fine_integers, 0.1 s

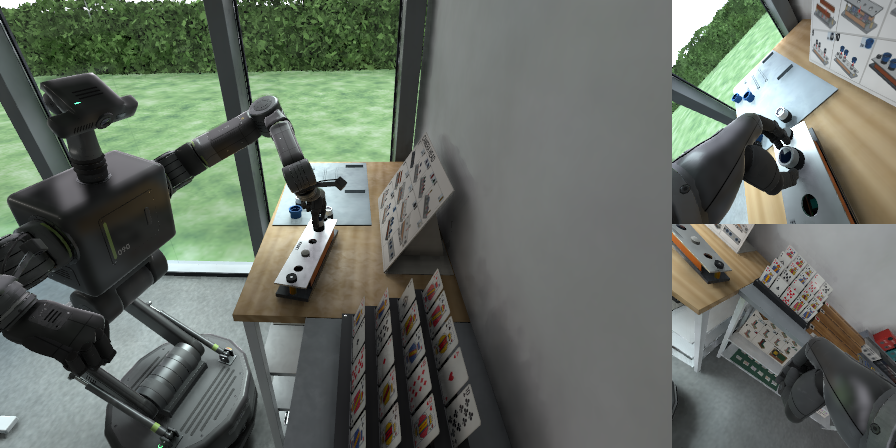R 344 -308 166, 0 0 -100, 94 33 0, 0, tips 21 44 80, 17 48 125, 6 43 74, -10 40 66, -22 39 59. L 480 306 87, 1 0 -100, 18 -98 1, 38, tips 15 -20 124, 24 -73 126, 7 -73 126, -10 -40 66, -22 -39 60. Base. Camera 837 -506 654, -29 78 -55, 94 33 -3
34386,-30755,16628,-18181,-25562,14,0,2117,4402,8027,1717,4792,12454,611,4319,7435,-1014,4000,6588,-2208,3900,5935,48008,30609,8749,31232,2872,101,3803,1519,-2014,12390,2366,-7307,12577,651,-7327,12556,-1028,-4040,6608,-2176,-3930,5955,0,0,0

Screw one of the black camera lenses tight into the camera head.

34433,-30775,16614,-18175,-25557,8,0,2101,4431,8015,1700,4787,12487,602,4298,7450,-1003,3995,6632,-2221,3858,5938,48065,30581,8815,30407,7850,-40,3842,1500,-1988,12390,2366,-7267,12530,652,-7320,12559,-1029,-4038,6616,-2153,-3933,5964,-4,1,2
